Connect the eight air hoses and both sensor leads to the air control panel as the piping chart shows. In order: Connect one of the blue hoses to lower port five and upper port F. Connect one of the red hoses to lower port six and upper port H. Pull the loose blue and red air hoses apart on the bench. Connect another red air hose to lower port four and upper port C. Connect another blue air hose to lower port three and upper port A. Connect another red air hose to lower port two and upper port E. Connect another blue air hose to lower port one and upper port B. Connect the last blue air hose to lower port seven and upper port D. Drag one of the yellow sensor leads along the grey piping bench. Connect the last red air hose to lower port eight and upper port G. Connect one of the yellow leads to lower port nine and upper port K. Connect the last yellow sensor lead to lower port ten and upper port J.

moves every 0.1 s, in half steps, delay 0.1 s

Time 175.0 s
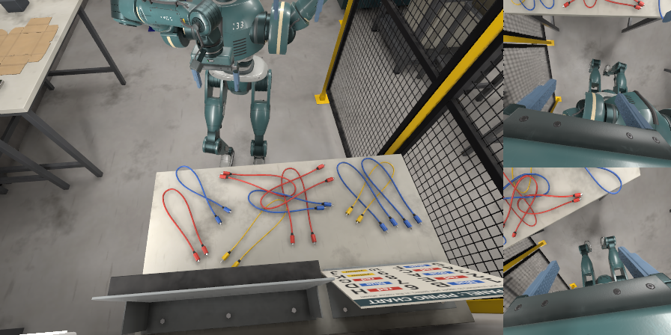C561 R466643403500600500401500513110e402601441 L525611440500600499401500513110e575589487

hold
B503499501
B511495505
B522489511
B534484516
B544479520
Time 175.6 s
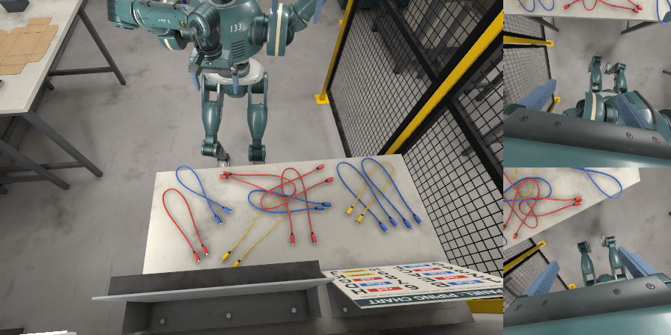C561 R465643398500600500401500511110e400601436 L523611436500600499401500511110e573589484

B552476523
B557474526
B560473528
B561472528
B560473527
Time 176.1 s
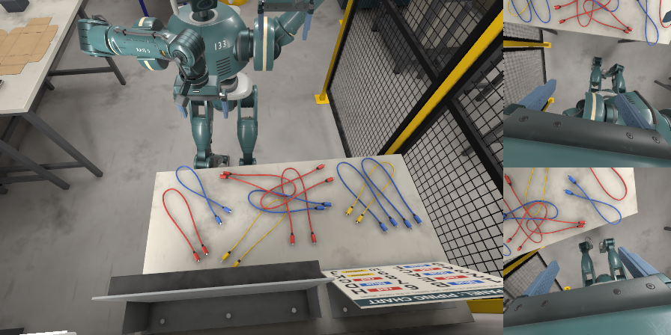C561 R458643371500600500400500502110e391601405 L513611414500600499400500502110e559589468

B556475526
B550477523
B542480520
B532485515
B521490510
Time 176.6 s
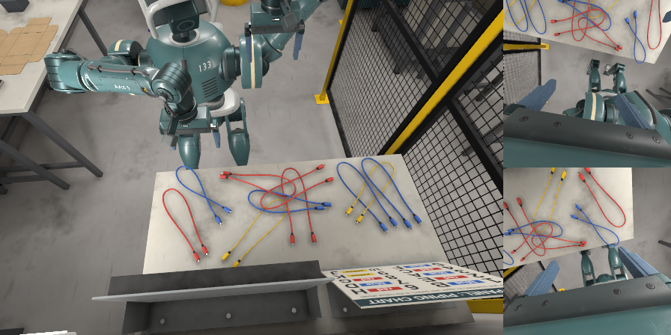C561 R454643345500600501400500494110e385601372 L505611393500600499400500493110e546589450

B510496505
hold
hold
hold
hold
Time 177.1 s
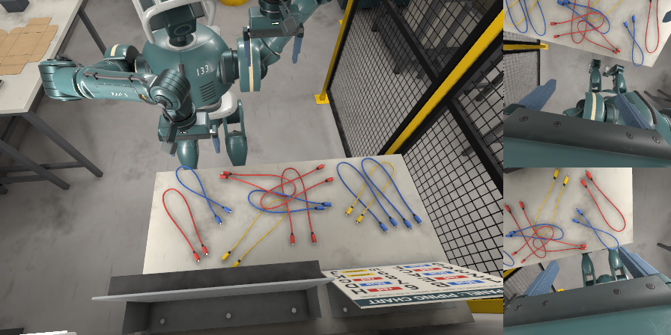C561 R455643342500600500400500492110e384601365 L505611390500600499400500492110e544589446

hold
hold
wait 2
L498500499499496502500
L496502498499492506500
L496502498497488510500
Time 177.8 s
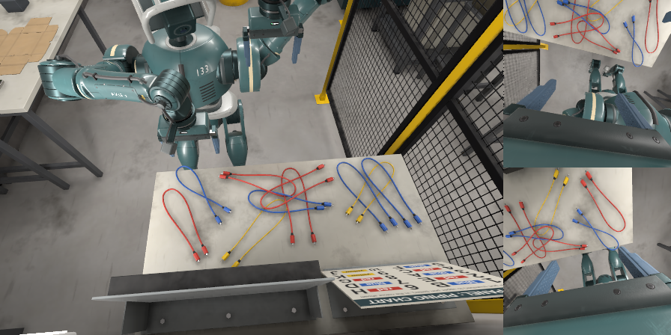C561 R455643342500600500400500492110e384601365 L505611390500600499400499491110e544589446

L495502497496484513500
L493502496496480518500
L489502495496476522500
L487500494496472527500e513516520
L486498493496468531500e513518524
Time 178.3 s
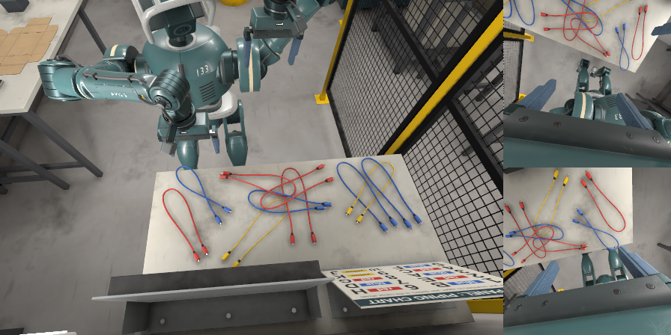C561 R455643342500600500400500492110e384601365 L503611389486599495404485476110e547592449

L484496492498464537500e516524521
L481492489500460540500e520528519
L479488488504456546500e520530519
L479482488508456551500e522534520
L480476486511454554500e523538518
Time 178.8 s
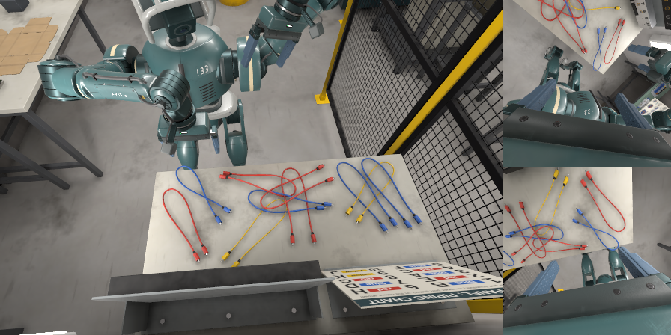C561 R455643342500600500400500492110e384601365 L499610386457589484428456446110e551599454

L484468483516454559500e523540516
L485462481521454566500e525544517
L487454480529456572500e527548513
L492448480536458578500
L500444478541462580500
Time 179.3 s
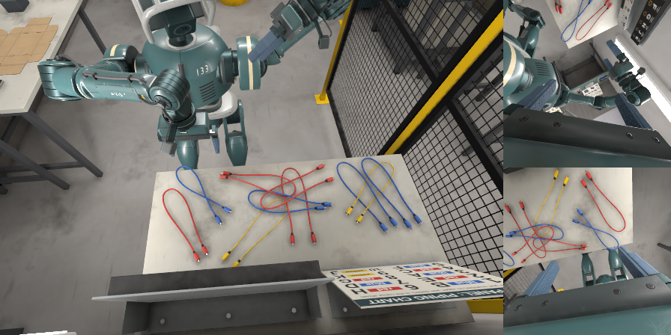C561 R455643342500600500400500492110e384601365 L495601382424558470488443419110e557609458

L507440477548466584500e525554499
L515436474555474587500e525554494
L523436471561480590500e524556492
L531440468566488592500e522556486
L535444464571496595500e522556482
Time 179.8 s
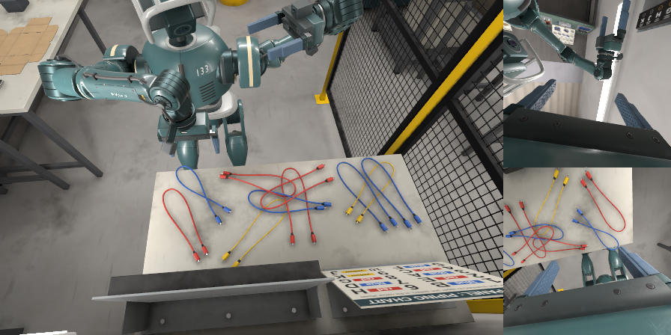C561 R455643342500600500400500492110e384601365 L498585375409505460540498409110e564623458

L541450458576504595500e519550474
L543460450579514597500e519550467
L542472442582520596500e517548466
L538484436583528594500e514540462
L531496433584532592500e512536457
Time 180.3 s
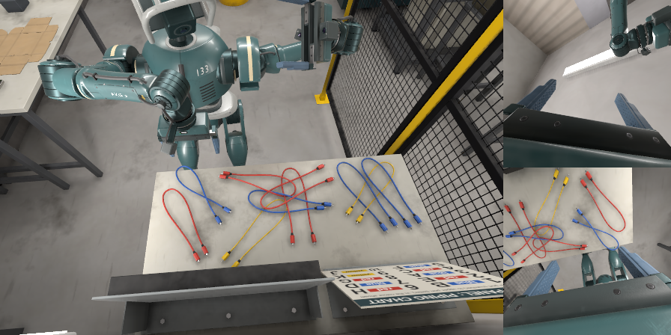C561 R455643342500600500400500492110e384601365 L510574363424459450499578437110e569637451

L521512426587536591500e511532454
L507524421587540590500e507526450
L495538420587542585500
L481552420587542581500
Re501500498 L466562423589540577500e500508446
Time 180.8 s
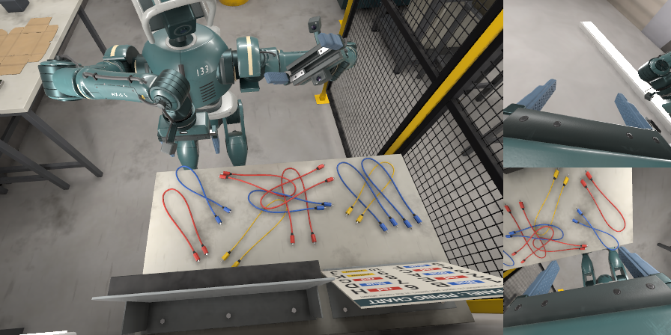C561 R455643342500600500400500492110e384601365 L514578344447448433423562513110e571644439

L452570430591538573500e497500447
L439580439593534570500e494492448
Re498498499 L431596446593528565500e494490448
L430602457592520558500e491486451
L425612468593514550500e490482448
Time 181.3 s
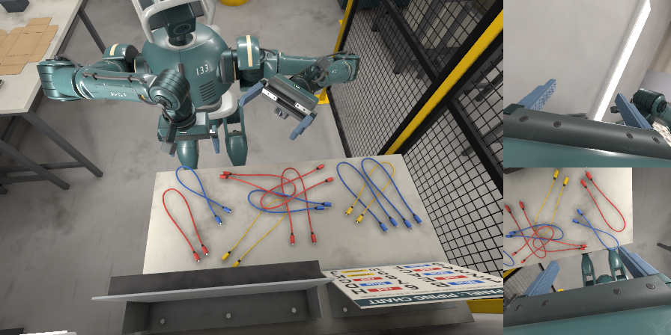C561 R455643342500600500400500492110e384600365 L502598326451475416421472554110e570644425

L426626479596506540500e484474446
L434638490597496530500e484466450
L449644500590488515500e483462454
L469642509582482500500e478460454
L489634517571478486500e478462458
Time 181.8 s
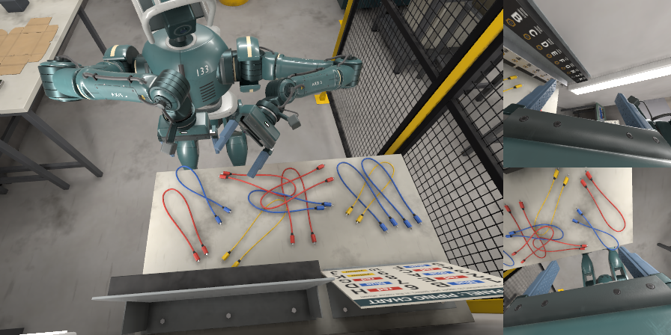C561 R455643342500600500400500492110e384601365 L484632322452529417443418505110e567637411

L508620524561478476500e477462464
L523604529553480470500e477466469
L533590532546482465500e478466472
L540578533541484462500e476466472
L544564533535488464500e480468481
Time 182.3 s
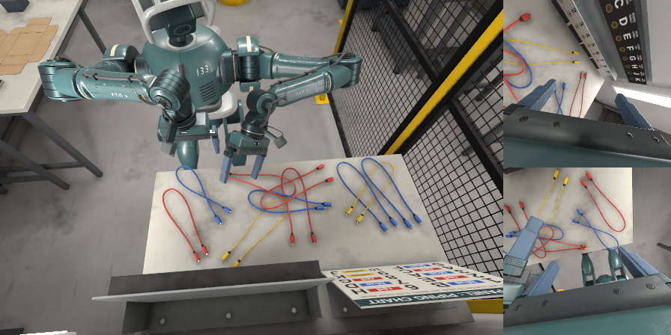C561 R455643342500600500400500492110e384601365 L487662329477576439433442453110e561628403

L547550532530490466500e481472484
L545538531527490467500e481474484
L541528529524490469500e481476484
L537520525522492473500e484478488
L534514521518494477500e487482491
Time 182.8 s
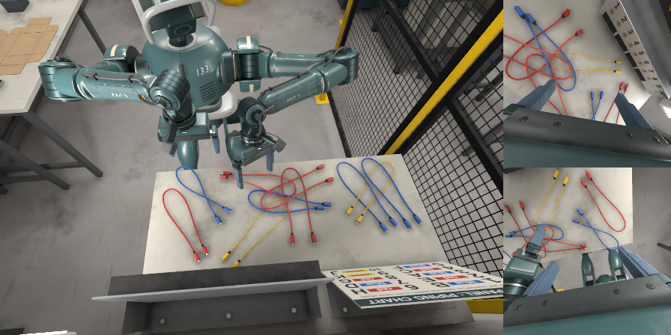C561 R455643342500600500400500492110e384601365 L498674338507592462427479435110e556621398

L529512519513496482500
L522506515510496485500
L514504512507498490500
L508502506504498495500
hold
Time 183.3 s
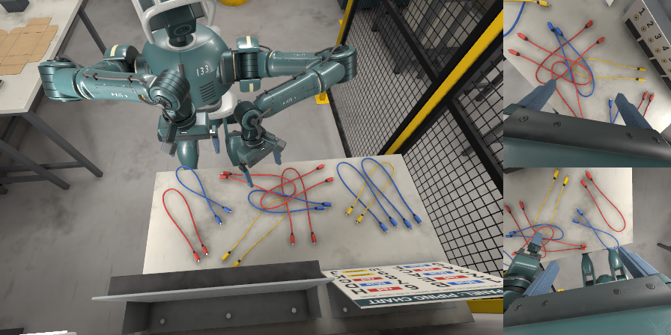C561 R455643342500600500400500492110e384601365 L504676342523594474427499431110e554618397

L500500500501500498500
hold
hold
R501538489494492499460 L497512505500498500460
R499578479487484498460 L495526511498494499460
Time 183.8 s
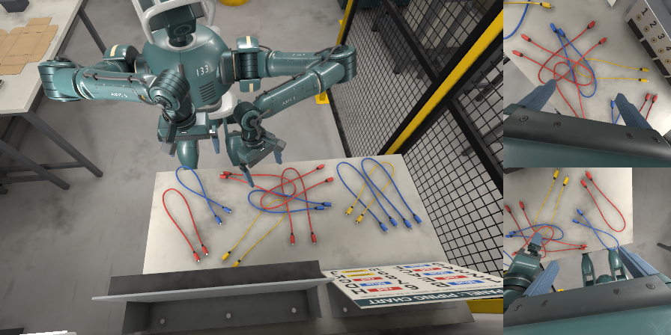C561 R454643342500600500400500492110e384601365 L505676343524594475428500431110e554618396

R498608472483478498460e476532477 L492538516498492499460
R500612469481476497460e477534478 L490542520496490498460
R502616470480474495460e480538477 L490548524497488496460
R500616469481474493460e480544477 L490552524497488496460
R499616470481474493460e483546476 L490548520498490499460e486506482
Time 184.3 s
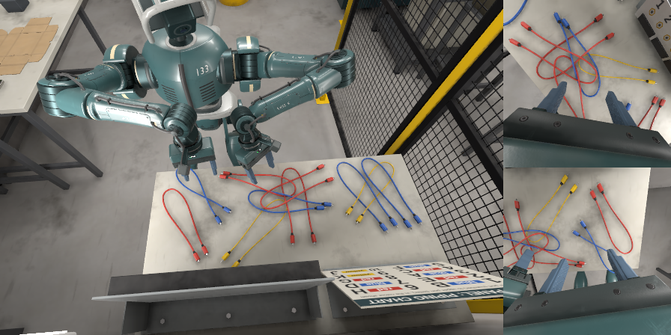C561 R455669335504599486403500474068e379609360 L503686347528593475433500425069e552620393

R501614471481476493500e486550478 L491538518498492499468
R502614472481476493500e488552479 L494526513498492499500
R501612471482476491500e492554480 L496520509
R502602474485478490500e491552482 L497512505498498499500
R502588479487480491500e494548486 L497508505500498500500
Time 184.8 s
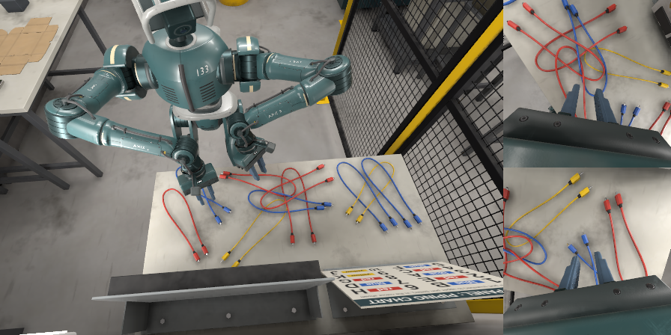C561 R455699327515595472412500453028e376623354 L501695351531592476439500421028e550621389

R501562485492486494500 L498506504500498500500
R500538491495492497500 L499506502
R501518494496496498500
R501510498
R499504497498500499500
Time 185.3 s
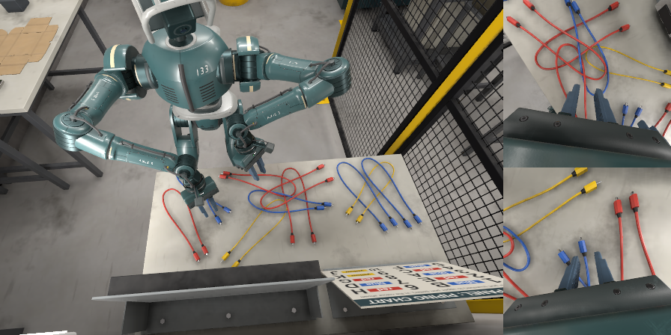C561 R455714324523592467418500443028e375631351 L501697352532592476440500420028e549622388

hold
hold
hold
R511508496500498500500
R520520492
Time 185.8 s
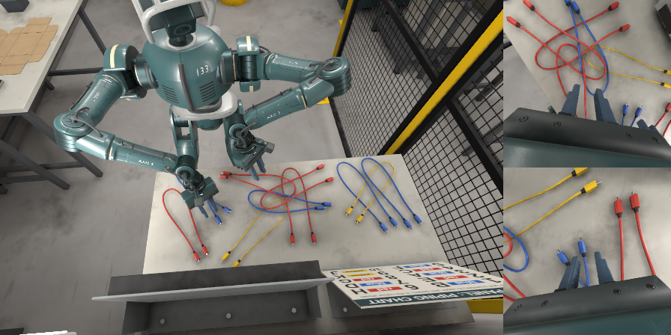C561 R455714324523591467418500443028e375632351 L501697352532592476440500420028e549622388

R523530489
R517532488
R512530490
R507524490
R504514495
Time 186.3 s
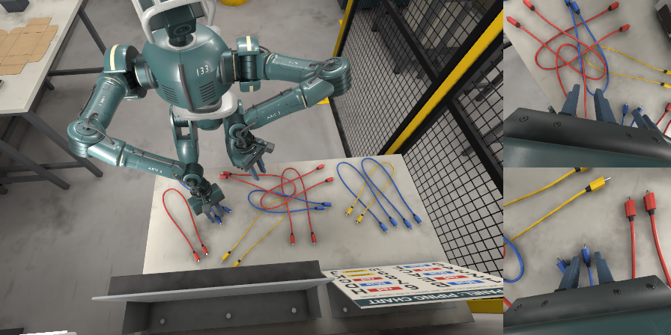C561 R460722321523591467418500442028e380637350 L501697352532592476440500420028e549622388

hold
R500500500
hold
R500500500500500500472
R500500500
hold
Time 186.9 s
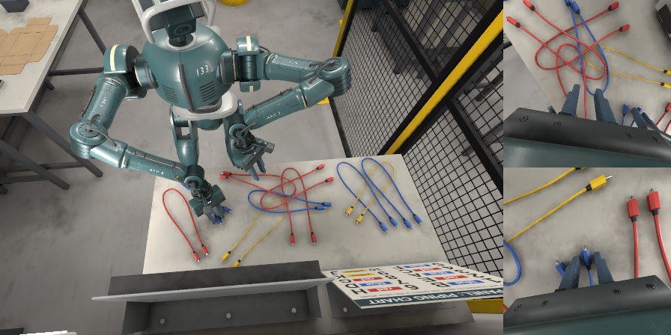C561 R460723320523591467418500442023e381639350 L501697352532592476440500420028e549622388

hold
hold
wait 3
R500476500e496480503 L486508493499498497500
R495448497502502496500e484462505 L468516484
R476420490511512483500 L445522475497498496500
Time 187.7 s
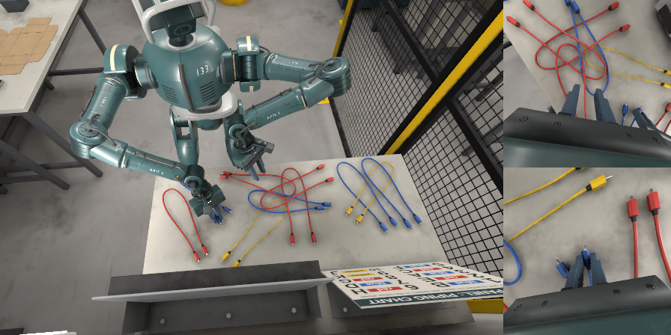C561 R460721321523591467418500442014e381637350 L500697351533591476440500420028e548622387

R454408484520524468500 L429526467495498496500
R436406475525532454500 L415530460496496494500
R427420471526538446500 L408534455496496494500
R423464467524540438500e364540540 L408534455495496496500e393524441
R422512464520542436500 L413536460495496496500e394524453
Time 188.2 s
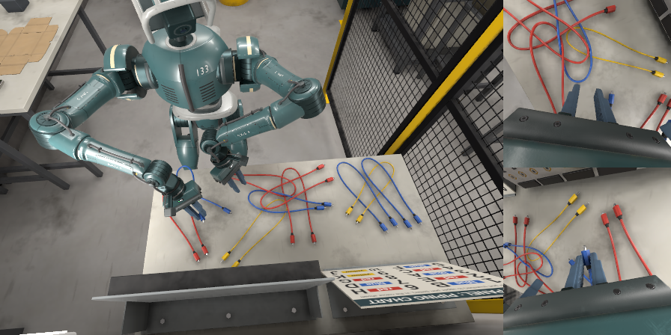C561 R448699316544586474413534464014e355633355 L482704342538589474443501418028e527625369

R425552466514538440500 L427536467495498496500
R434568470509532449500 L446536474495498496500
R452558479505524462500 L469528482
R471536486502516477500 L483518489
R487518491499508488500 L491510496
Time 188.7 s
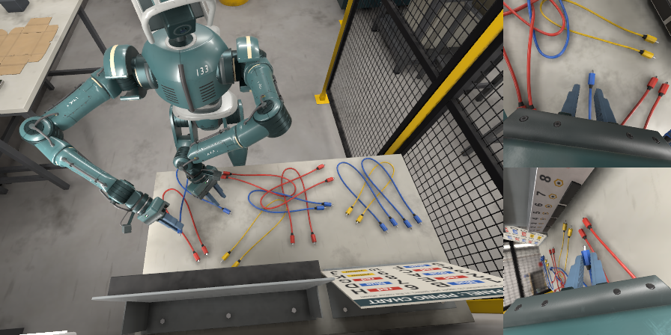C561 R431709308571560465434575495014e331651366 L465713333543586472445501416028e506632361

R494510495500504496500 L496506498498500499500
R496506498501502498500 L498504499
L500500500500500500500
L500500500
hold
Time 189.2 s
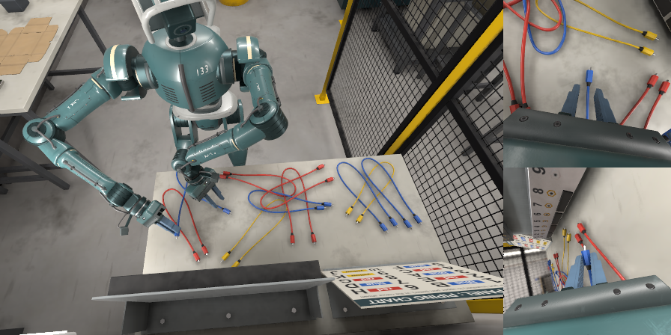C561 R428712306573556462438579498014e330655368 L464715333543586472445500416028e504633360

hold
hold
hold
R502498501
hold
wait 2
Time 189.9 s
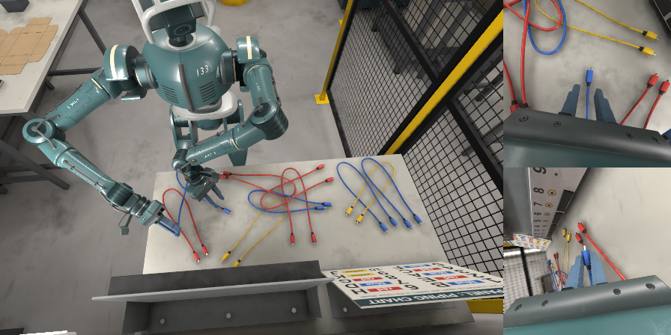C561 R429712306573556462438579498014e330654368 L464714333543586472445500416028e504633360

L512506490505492507500
L520512481508486515500
L526522479508486515500
L521526484505490512500
L517528488504494506500
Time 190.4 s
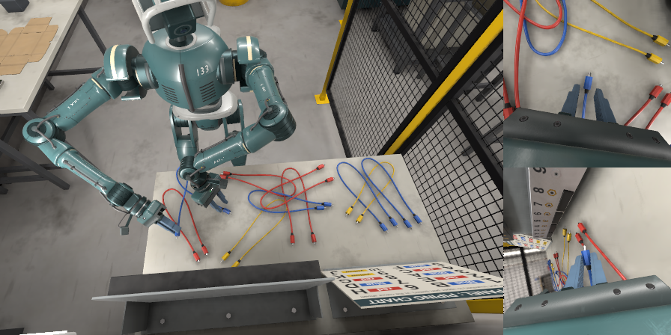C561 R429712306573556462438579498014e330654368 L468718330538590480452500412028e510635361

L513526491
L508518497
hold
hold
L500500500500500500472
hold
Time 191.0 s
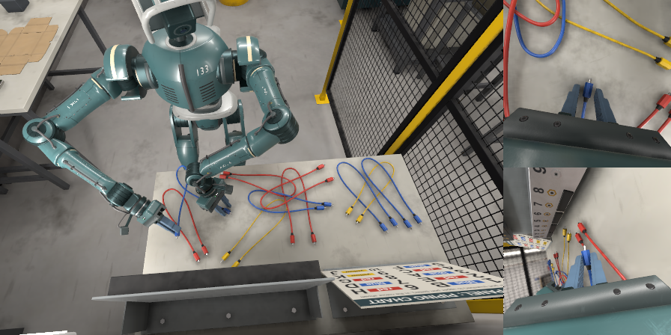C561 R429712306573556462438579498014e330654368 L470722328536591481454500411028e512639361

hold
hold
hold
hold
R508488497 L500476500e501482503
R519472494499500502500 L503452504500502500500e512466508
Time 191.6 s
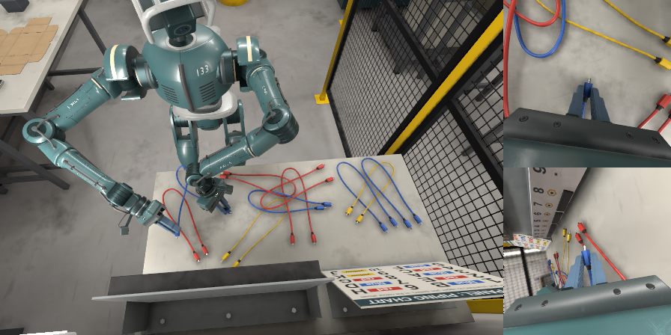C561 R429712306573556462438579498014e330654368 L470722328536591481454500411014e512639361

R535444488499498506500 L513426515500514500500e533448519
R549424482499498511500 L526410528500526500500e552438530
R561408476501498512500 L537398534500538500500e571430546
R568410475500498513500 L543398526501546498500
R581438471500498513500e583456458 L542406487501552498500
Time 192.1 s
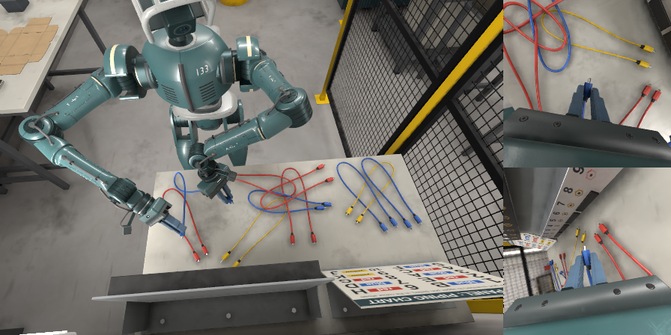C561 R439697303570561463434575497014e337645362 L474703333532591475439499420014e523625367

R594474463500498513500e602470456 L538416441501556498500
R595520460498498513500 L533432405501552498500
R587550458498498513500 L529446392500548500500
R572560457498500508500 L524450387500546500500
R560554454498500504500 L523450389498546499500e496508494
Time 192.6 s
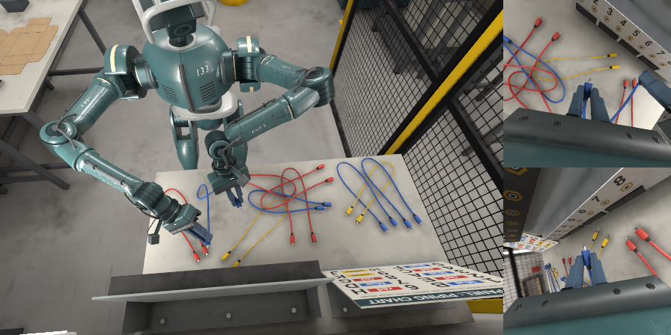C561 R461693294563569464425566495014e363642352 L484683318517592465410500456014e536620377

R545546453499500502500 L522454397498544499500e486504488
R535540455 L519462411498538499500
R526530461 L514472435498526499500
R517522470 L507482459498516499500
R509512482 L502490479499510497500
